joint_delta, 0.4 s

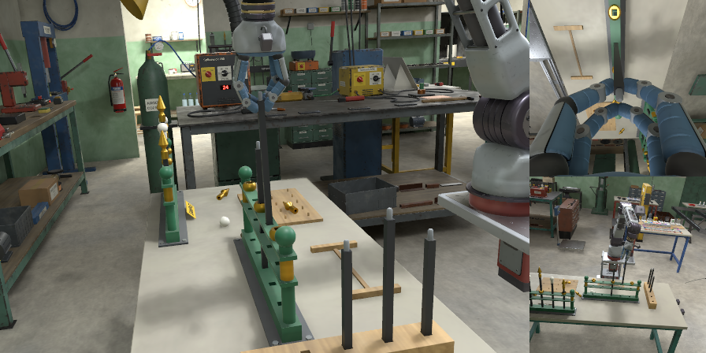R joints -8 22 81 -10 78 10, 853 33 404, 0 -17 -99, 100 0 0, 5, tips 19 -9 145, 18 12 145, -18 5 145, -18 -4 145. Torso joints 406. Base. Camera 1014 917 505, -18 -95 -26, -98 20 -5

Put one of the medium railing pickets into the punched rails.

R500501509501490501495t500532478i500453461m500456461r500544459 B500500500
